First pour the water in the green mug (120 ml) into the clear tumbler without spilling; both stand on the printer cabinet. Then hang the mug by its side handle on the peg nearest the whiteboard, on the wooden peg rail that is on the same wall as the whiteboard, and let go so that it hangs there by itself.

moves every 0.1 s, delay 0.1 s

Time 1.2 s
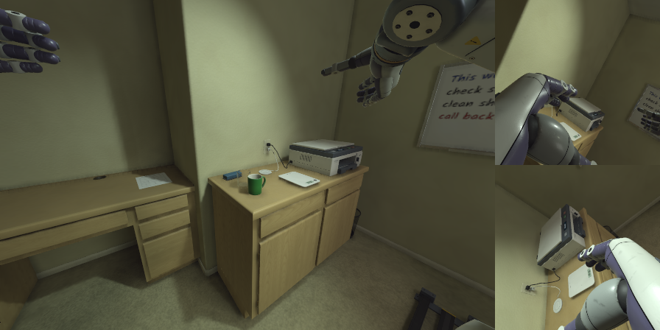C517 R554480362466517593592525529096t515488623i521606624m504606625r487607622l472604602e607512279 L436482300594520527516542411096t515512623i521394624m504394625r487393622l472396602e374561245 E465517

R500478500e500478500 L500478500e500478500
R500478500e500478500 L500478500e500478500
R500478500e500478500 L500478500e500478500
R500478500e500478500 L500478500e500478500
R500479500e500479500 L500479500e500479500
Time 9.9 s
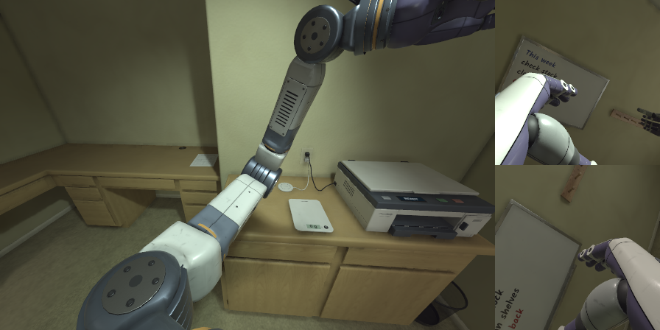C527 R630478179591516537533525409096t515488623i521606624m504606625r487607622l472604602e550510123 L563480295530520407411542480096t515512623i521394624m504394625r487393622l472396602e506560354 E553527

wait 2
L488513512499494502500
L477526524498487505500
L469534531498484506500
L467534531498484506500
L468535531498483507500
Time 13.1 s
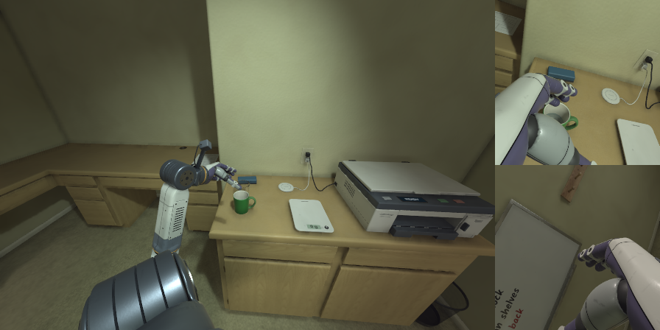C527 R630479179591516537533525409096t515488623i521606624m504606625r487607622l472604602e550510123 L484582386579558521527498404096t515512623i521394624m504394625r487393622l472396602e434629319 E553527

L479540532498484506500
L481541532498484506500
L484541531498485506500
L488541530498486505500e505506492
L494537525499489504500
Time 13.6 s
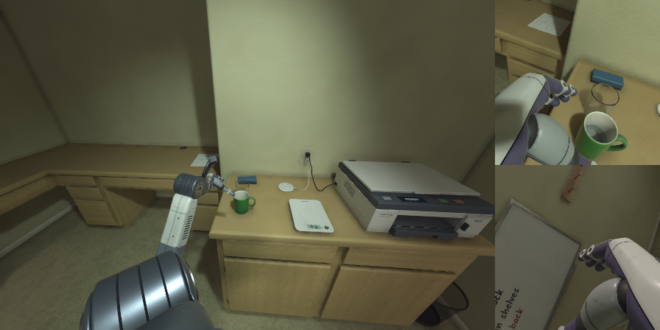C527 R630479179591516537533525409096t515488623i521606624m504606625r487607622l472604602e550510123 L472603403564566538552499415096t515512623i521394624m504394625r487393622l472396602e435633311 E553527

L499532520499493503500
L502519511500496501500
L502507504
hold
hold
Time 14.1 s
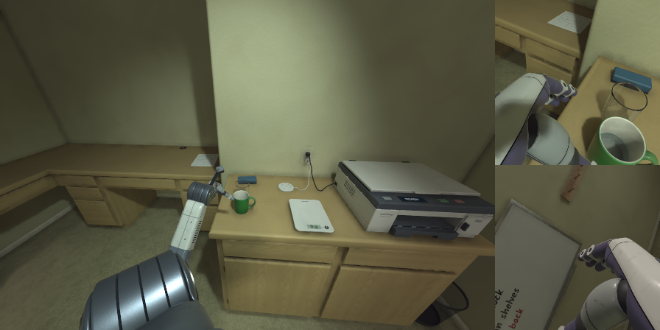C527 R630478179591516537533525409096t515488623i521606624m504606625r487607622l472604602e549510122 L470616411557569544561500421096t515512623i521394624m504394625r487393622l472396602e438635308 E553527

hold
L507509502499501500500
L514519504
L520526508
L522527511
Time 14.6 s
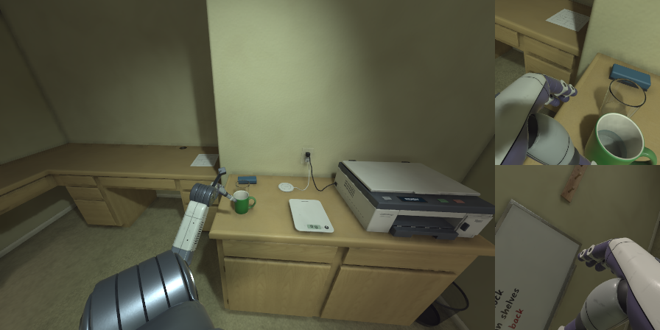C527 R630478179591516537533525409096t515488623i521606624m504606625r487607622l472604602e550510123 L473619412557570543561499421096t515512623i521394624m504394625r487393622l472396602e440636308 E553527

L522527513
L520525514
L518522513e510502504
L516519512e508501504
L512516509e508501503
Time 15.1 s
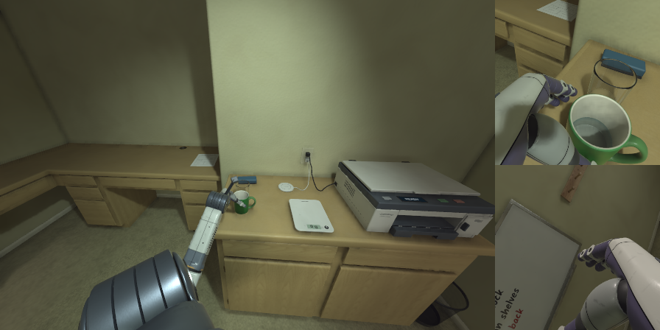C527 R630478179591516537533525409096t515488623i521606624m504606625r487607622l472604602e549510123 L484632419557570543561499421096t515512623i521394624m504394625r487393622l472396602e447638308 E553527

L510512507
L506507504
hold
hold
hold
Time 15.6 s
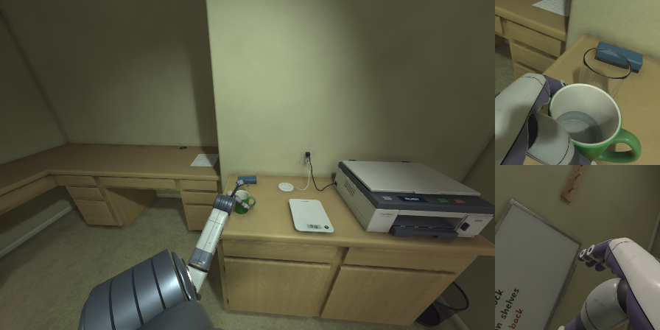C527 R630478179591516537533525409096t515488623i521606624m504606625r487607622l472604602e549510123 L488637422557570543561499421096t515512623i521394624m504394625r487393622l472396602e450638309 E553527

Lt500489501i500511501m500512500r500512500l500509504
hold
Lt500487500i500513500m500512500r500511500l500506503
Lt500488500i500511500m500512500r500512500l501508503
Lt500487500i500512500m500512500r500512500l501514503
Lt500496500i500501500m500499500r500506500l500507502
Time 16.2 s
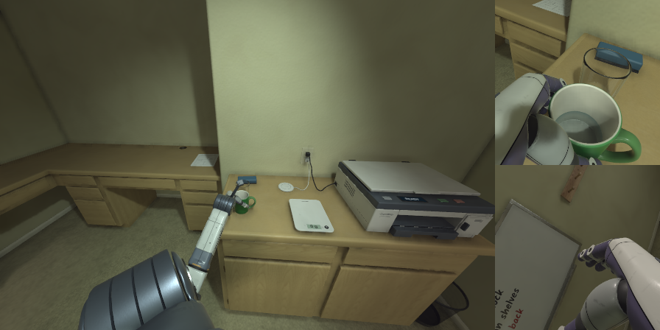C527 R630478179591516537533525409096t515488623i521606624m504606625r487607622l472604602e549510123 L488637422557570543561499421073t515498624i521410625m504409625r488409622l472406607e450638309 E553527

Lt500480500i500507501m500502500r500501500
Lt501464496i499515500m500507499r500503500
Lt503454491i499522498m500512498r500505500
Lt503456491i499523498
Lt503456491i499524498m501513499l500501500
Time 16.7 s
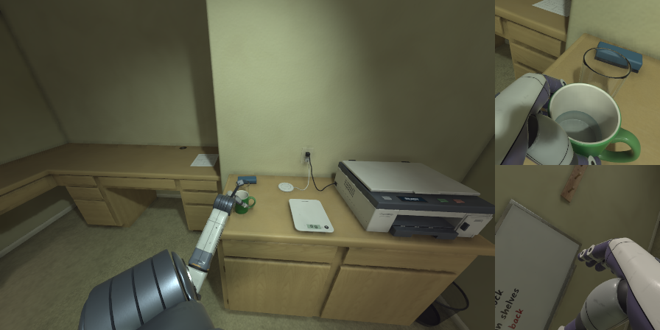C527 R630478179591516537533525409096t515488623i521606624m504606625r487607622l472604602e549510123 L488637422557570543561500421070t515495624i521411626m504409625r487412622l472413609e450638309 E553527

hold
L496495500500501501500
L491487499500502501500
L483479501499505503500
L475474505498509505500
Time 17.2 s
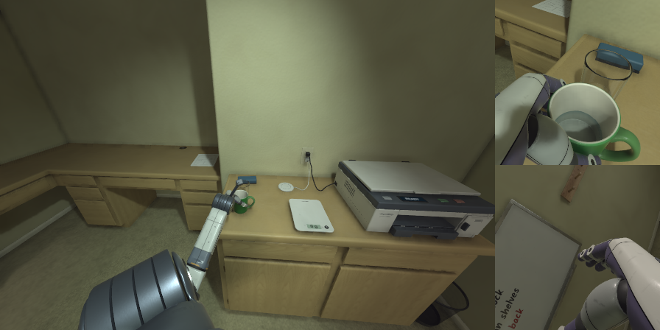C527 R630478179591517537533525409096t515488623i521606624m504606625r487607622l472604602e549510122 L486635421557570543560500420069t516494624i521411626m504409625r487412622l472414609e448638309 E553527

L470474511497512507500
L468477515497514508500
L469480518497515509500
L471483520497516510500
L474485520497516510500
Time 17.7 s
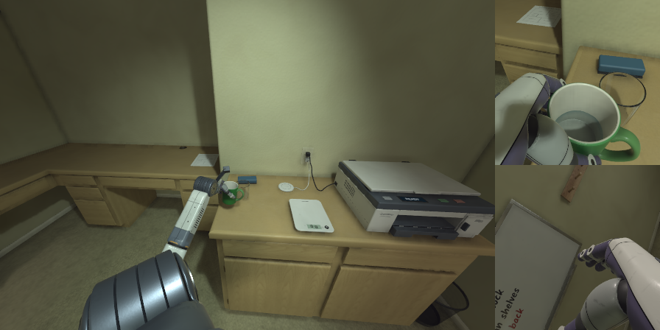C527 R630478179591516537533525409096t515488623i521606624m504606625r487607622l472604602e550510122 L472625427555579527542502409069t516494624i521411626m504409625r487412622l472414609e432626321 E553527

L477488520496516510500
L480489521496515509500
L483490522497515509500t501457491r501506500
L487492521497515509500
L491493521497515510500
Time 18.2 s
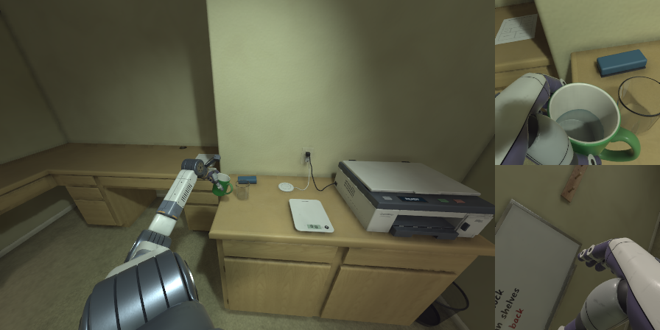C527 R630478179591516537533525409096t515488623i521606624m504606625r487607622l472604602e550510122 L460620437546589506514500401069t515494624i521411626m504409625r487412622l472414609e424609335 E553527

L496494521497515510500
L502496521497514509500
L507498518498512508500
L510499515499510507500
L509499511499507505500
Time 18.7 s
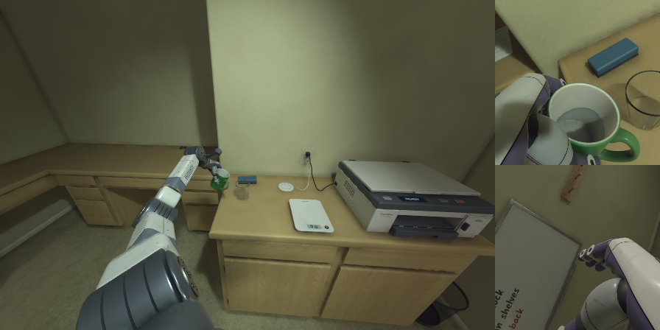C527 R630478179591516537533525409096t515488623i521606624m504606625r487607622l472604602e550510122 L459619447531595491488494401069t514494624i521411626m504409626r487411622l472414609e428591348 E553527

L505498505
hold
L500498499
hold
hold
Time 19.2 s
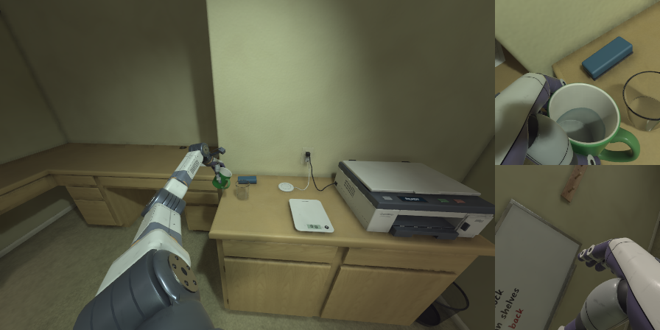C527 R630478179591517537533525409096t515488623i521606624m504606625r487607622l472604602e549510122 L461619450526596488482492402069t515494624i521411626m504409626r487411622l472414609e432587352 E553527

hold
hold
L501497499t503457491m500514498
hold
L500498499
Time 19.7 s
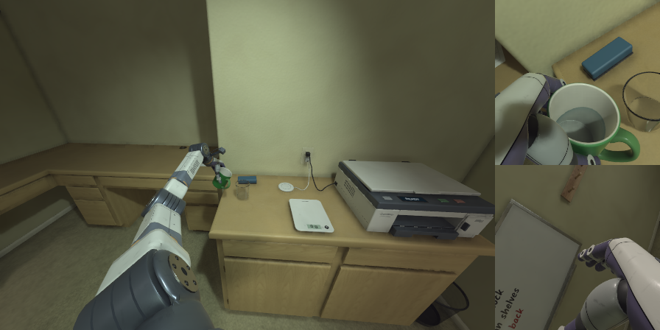C527 R630478179591516537533525409096t515488623i521606624m504606625r487607622l472604602e549510122 L461619450526596488482493402069t515494624i521411626m504409625r487411622l472414609e432587352 E553527

hold
hold
L502497499500500503500
L504496499501500507500
L508495499501500511500
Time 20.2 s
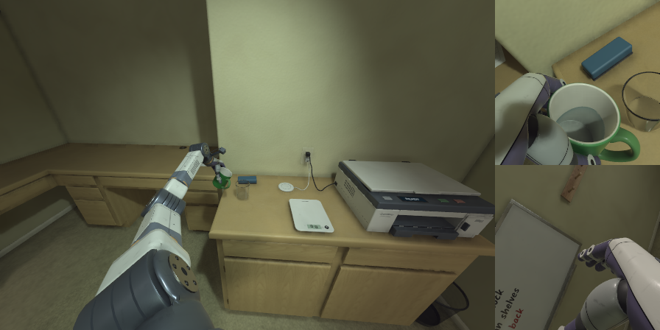C527 R630478179591516537533525409096t515488623i521606624m504606625r487607622l472604602e550510122 L462619449525596488483492402069t515494624i521411626m503409625r487412622l472414609e432587352 E553527

L511495498501500513500
L513496498501500515500
L514496498502500517500
L515496499502500517500
L514497499501500517500
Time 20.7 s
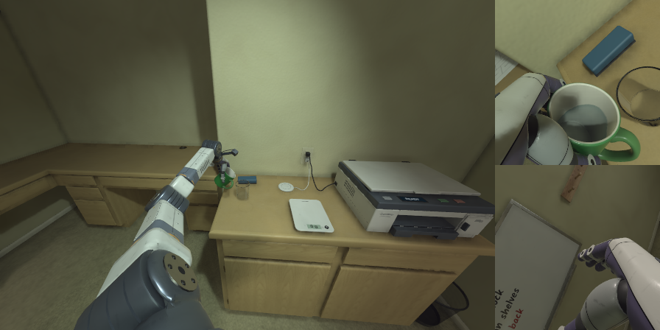C527 R630478179591516537533525409096t515488623i521606624m504606625r487607622l472604602e549510122 L466618449501599490485490402069t515494624i521411626m503409625r487412622l472414609e435585354 E553527

L512497498501500516500
L510497498501500515500
L507496499501500514500
L505496499501501514500
L505497499501501514500
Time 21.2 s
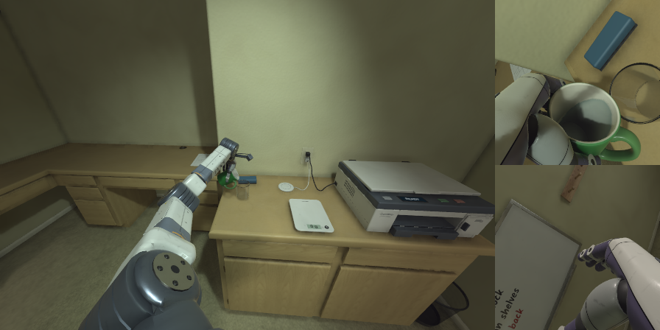C527 R630478179591516537533525409096t515488623i521606624m504606625r487607622l472604602e549510122 L470617449474596492488488401069t516494624i521411626m503409625r487412622l472414609e443585357 E553527

L505497499501500514500
L506497499501500513500
L506496499501500513500
L506496499501500514500
L506497499501500514500
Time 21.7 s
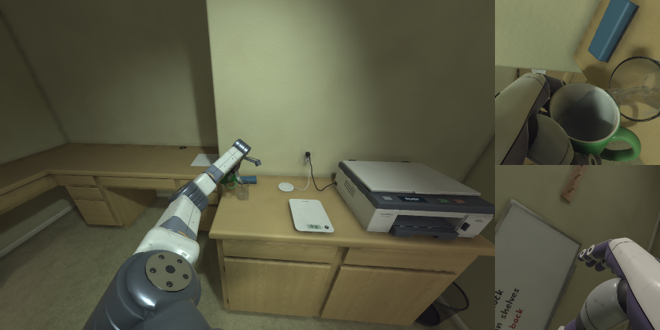C527 R630478179591516537533525409096t515488623i521606624m504606625r487607622l472604602e549510122 L472615449452587494490488401069t516494624i521411626m503409625r487412622l472414609e450585359 E553527

L506497499501500514500
L507496499501500513500t500457491
L507496499501500513500
L508496499501500514500
L507496499500500514500
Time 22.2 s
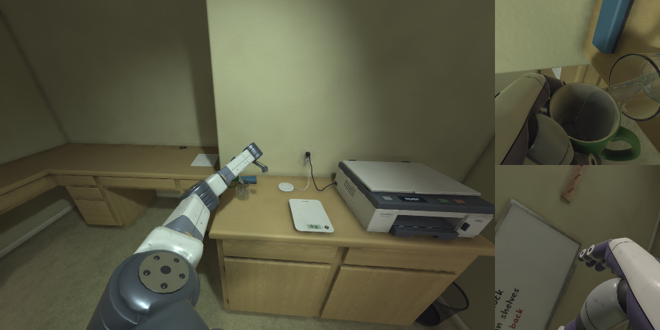C527 R630478179591516537533525409096t515488623i521606624m504606625r487607622l472604602e549510122 L474614449432574495494487401069t516494624i521411626m503409625r487412622l472414609e459585360 E553527

L508496499500500514500
L508497499501500513500
L508497499501500513500
L507497499501500512500
L507497499501500510500t499457491m501514499
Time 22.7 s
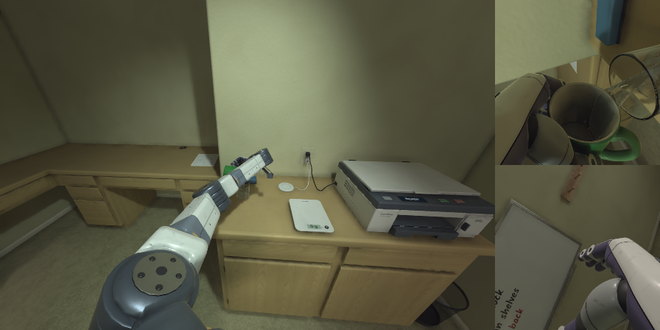C527 R630478179591516537533525409096t515488623i521606624m504606625r487607622l472604602e549510122 L478612448417555495497487401069t516494624i521411626m503409625r487412622l472414609e468584360 E553527

L504498499501500506500
hold
hold
hold
hold
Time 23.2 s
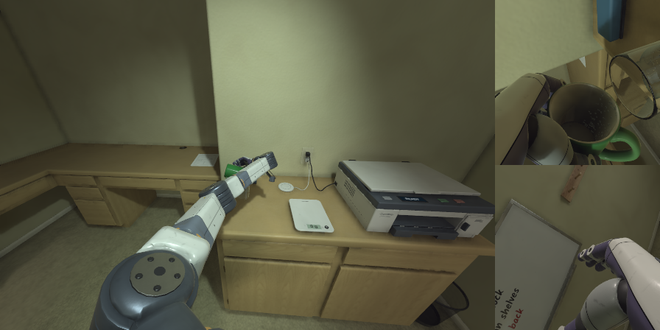C527 R630478179591516537533525409096t515488623i521606624m504606625r487607622l472604602e549510122 L479611448412547496498488401069t516494624i521411626m504409626r487412622l472414609e472584360 E553527

hold
hold
hold
hold
L498497499499500496500
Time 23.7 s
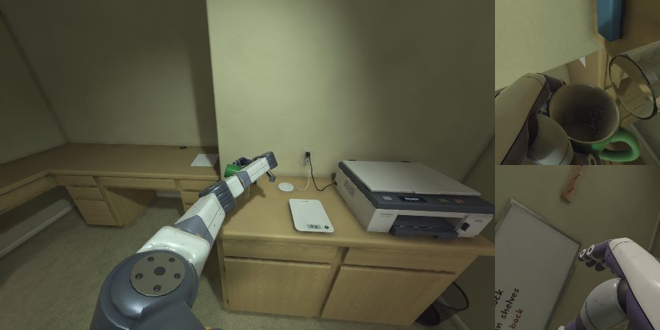C527 R630478179591516537533525409096t515488623i521606624m504606625r487607622l472604602e549510122 L479611448412547496498488401069t516494624i521411626m504409626r487412622l472414609e472584360 E553527

L496495499499500490500
L495493499499500485500
L496491498499499483500
L499490496499499482500
L501490495499499482500
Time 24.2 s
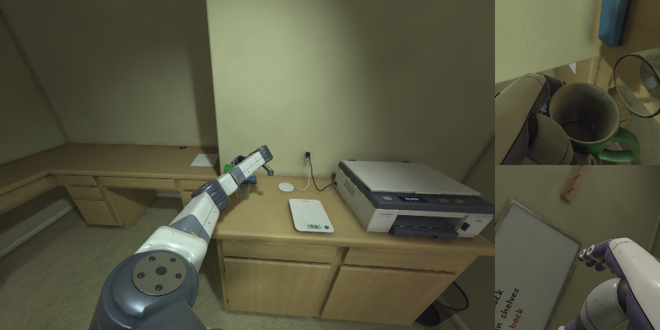C527 R630478179591516537533525409096t515488623i521606624m504606625r487607622l472604602e550510122 L478609448422563495496487401069t515494624i521411626m504409626r487412622l472414609e466583361 E553527

L503490494499499482500
L504489494499499481500e484496500
L507488492499499481500e485496500
L508488491499498481500e486498499
L511488490499498482500
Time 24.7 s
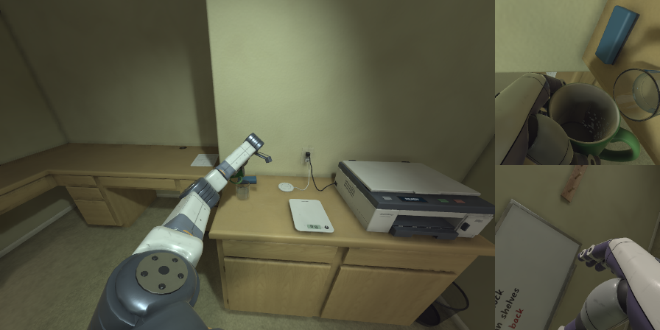C527 R630478179591516537533525409096t515488623i521606624m504606625r487607622l472604602e550510122 L481605445447585493493487401069t515494624i521411626m504409626r487412622l472414609e457582361 E553527

L513488489499498481500
L515488488500497482500
L517487488500497482500
L520486486499497481500
L521486485499497481500
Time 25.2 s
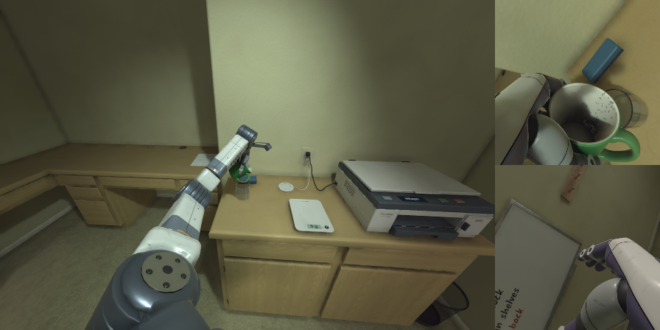C527 R630478179591516537533525409096t515488623i521606624m504606625r487607622l472604602e550510122 L489600439478597491494489401069t515494624i521411626m504409626r487411622l472414609e452583360 E553527

L524486483499497481500
L526486482499497482500
L529485481499497482500
L532484480499497482500
L535485479499496482500
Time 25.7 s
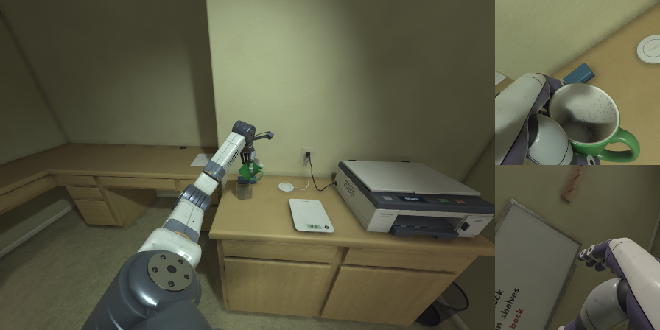C527 R630478179591516537533525409096t515488623i521606624m504606625r487607622l472604602e549510122 L501594432508599489495490401069t514494624i521411626m504409626r487411622l472414609e452588358 E553527

L538484478499496482500
L540484476499496482500
L542483475499496483500
L543483475499495484500
L544484475499495485500
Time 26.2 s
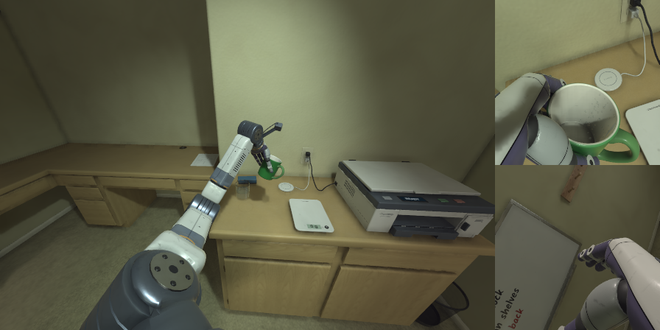C527 R630478179591517537533525409096t515488623i521606624m504606625r487607622l472604602e549510122 L522586421540591490499490401069t513494624i521411626m504409626r487411622l472414609e460596356 E553527

L544484475499496485500t503457491m501514498r502507500e525510495
L544485475499496486500
L544485475499496488500
L545485475499496488500
L546485475499496488500t504457491r500506500
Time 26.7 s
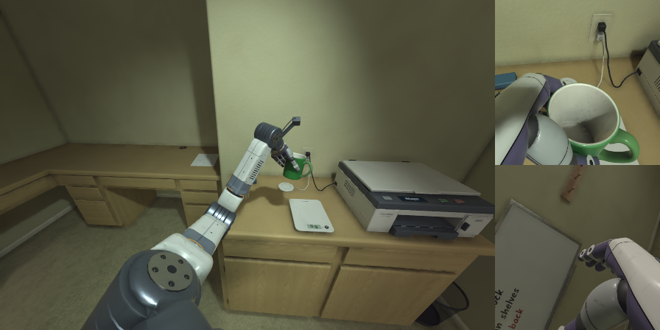C527 R630478179591516537533525409096t515488623i521606624m504606625r487607622l472604602e549510123 L548577407564576494505488401069t513494624i521411626m504409625r488411622l472414609e474601353 E553527

L546485475499496489500
L546485475499496490500
L545485476499496490500
L544486476499496491500
L542487477499496492500t505457491
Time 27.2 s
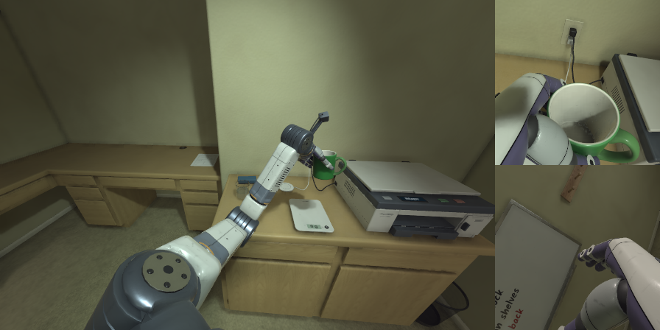C527 R630478179591517537533525409096t515488623i521606624m504606625r487607622l472604602e549510123 L572569395578563498509485402069t514494624i521411626m504409625r488411622l472414609e492602348 E553527

L538489480499496493500
L530490484499497494500
L517493490e511496496
L506497496
hold
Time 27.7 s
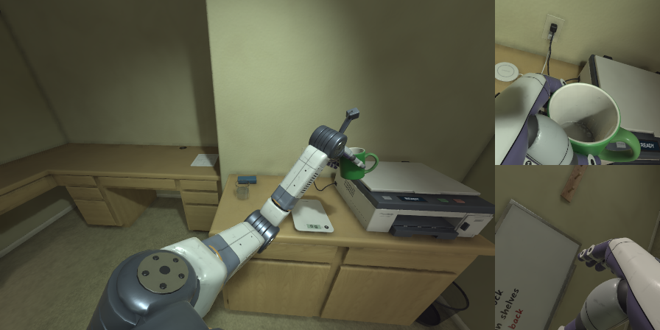C527 R630478179591517537533525409096t515488623i521606624m504606625r487607622l472604602e549510123 L589564386584554501513482402069t515494624i521411626m504409625r488411622l472414609e505600343 E553527

hold
hold
hold
hold
B500500498
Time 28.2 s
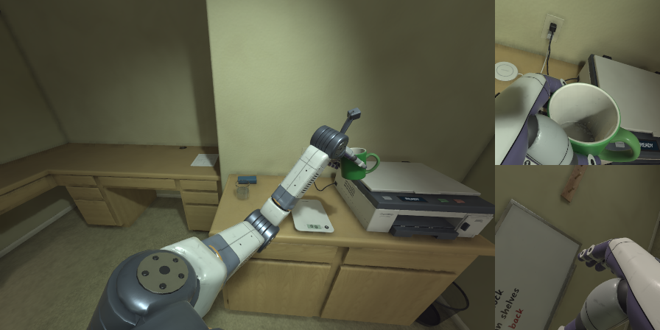C527 R630478179591517537533525409096t515488623i521606624m504606625r487607622l472604602e549510122 L589564386584554501513482403069t515494624i521411626m504409625r488411622l472414609e505600343 E553527

B501499494
B502498489
B503497484
B504497479
B506496475
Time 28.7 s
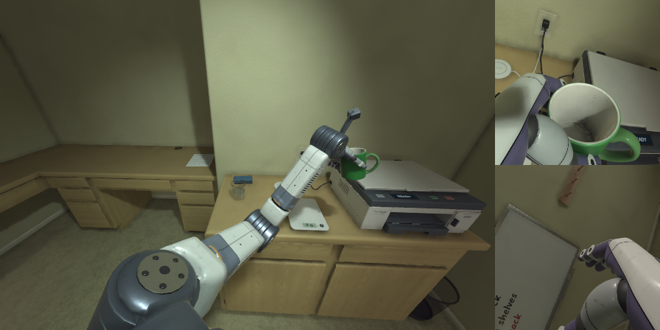C527 R629478179591516537533525409096t515488623i521606624m504606625r487607622l472604602e550510122 L589564386584554501513482403069t515494624i521411626m504409625r488411622l472414609e505600343 E553527

B507495471
B508494467
B509493462
B511492458
B514491455
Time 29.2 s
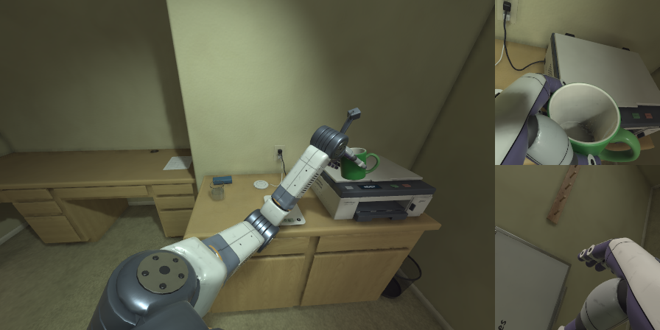C527 R629478179591516537533525409096t515488623i521606624m504606625r487607622l472604602e550510122 L589564386584554501513482403069t515494624i521411626m504409625r488411622l472414609e505600343 E553527

B516490451
B519489447
B522489443
B525489441
B528489437
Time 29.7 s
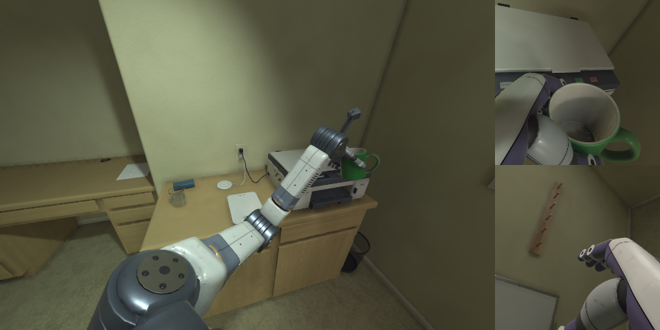C527 R629478179591516537533525409096t515488623i521606624m504606625r487607622l472604602e549510121 L590564386584554501513482403069t515494624i521411626m504409625r488411622l472414609e509600343 E553527

B532489434
B536490430
B539491428
B542493427
B545495425
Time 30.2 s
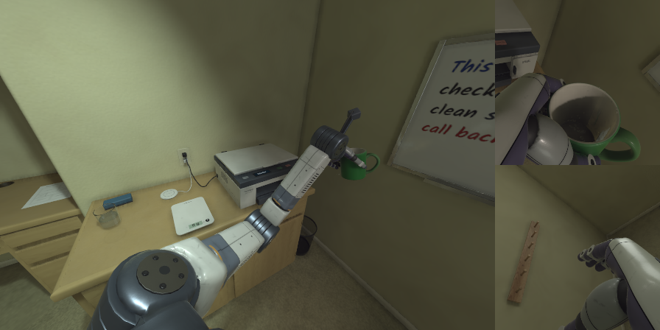C527 R629478179591516538533525409096t515488623i521606624m504606625r487607622l472604602e550510122 L590564386584554501513482403069t515494624i521411626m504409625r488411622l472414609e505600343 E553527

B548497422
B552500419
B555503418
B556507418
B556512417
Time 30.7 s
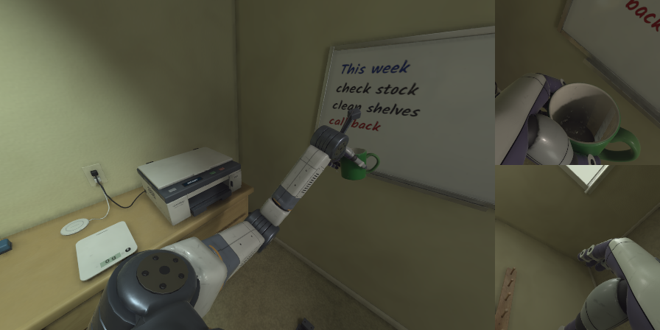C527 R629478179591516538533525409096t515488623i521606624m504606625r487607622l472604602e549510123 L590564386584554501513482402069t515494624i521411626m504409625r488411622l472414609e511600345 E553527

B558515415
B557518415
Lt505457491m500514499r501506500 B556523415
B555527415
B553530415
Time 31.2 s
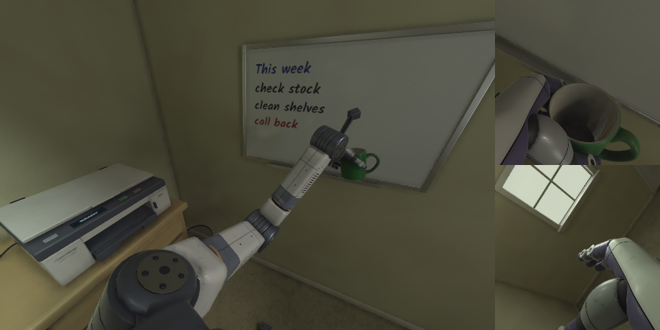C527 R630478179591516538533525409096t515488623i521606624m504606625r487607622l472604602e549510122 L589564386584554501513482403069t516494624i521411626m504409625r488411622l472414609e505600343 E553527

B550533416
B547536415
B543538416
B539539417
Lt502457491 B536540419
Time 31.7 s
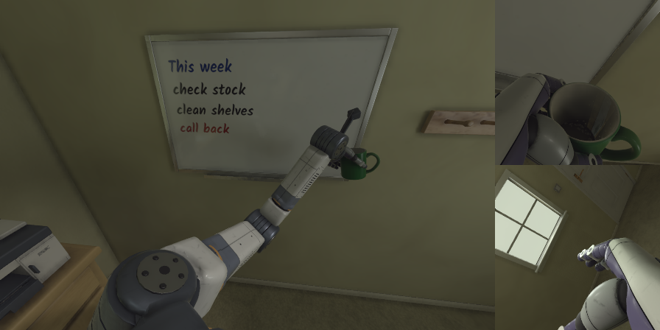C527 R630478179591516538533525409096t515488623i521606624m504606625r487607622l472604602e549510122 L589564386584554501513482403069t517494624i521411626m504409626r488412622l472414609e505600343 E553527

B531540422
B526539424
B523538424
B519536428
B516536430
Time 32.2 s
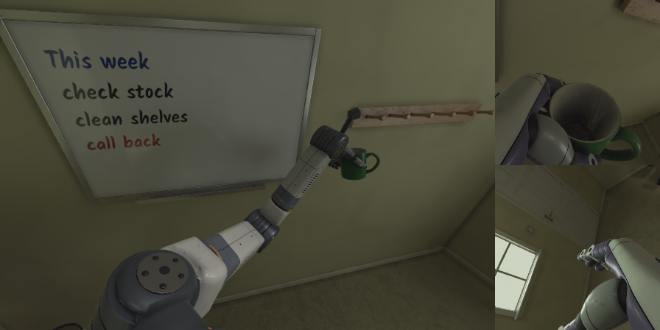C527 R630478179591516538533525409096t515488623i521606624m504606625r487607622l472604602e546510123 L590564386584554501513482403069t517494624i521411626m504409626r488412622l472414609e508600345 E553527

B513534432
Lt501457491 B510531435
B507527440
B505525443
B504523446
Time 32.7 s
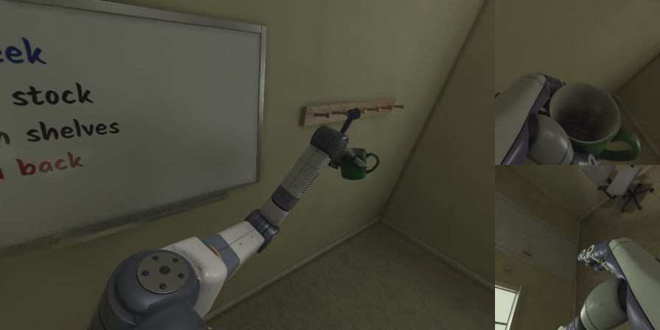C527 R629478179591516538533525409096t515488623i521606624m504606625r487607622l472604602e550510122 L590564386584554501513482403069t515494624i521411626m503409626r488412622l472414609e505600343 E553527

B503520449
B501517453
B500515457
B500513461
B500511466
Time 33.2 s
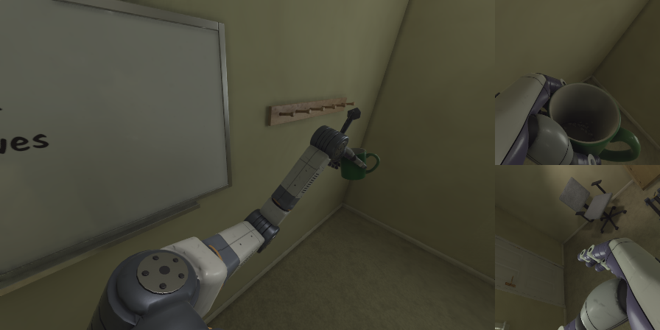C527 R630478179591516537533525409096t515488623i521606624m504606625r487607622l472604602e549510122 L589564386584554501513482403069t515494624i521411626m503409626r488412622l472414609e505600343 E553527

B500509470
B499508473
B499506478
B500504483
B500501488
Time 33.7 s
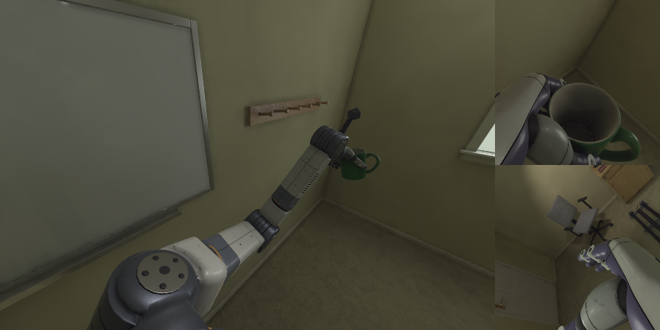C527 R630478179591516537533525409096t515488623i521606624m504606625r487607622l472604602e549510122 L589564386584554501513482403069t515494624i521411626m503409626r488412622l472414609e505600343 E553527

B500500492
hold
hold
hold
hold
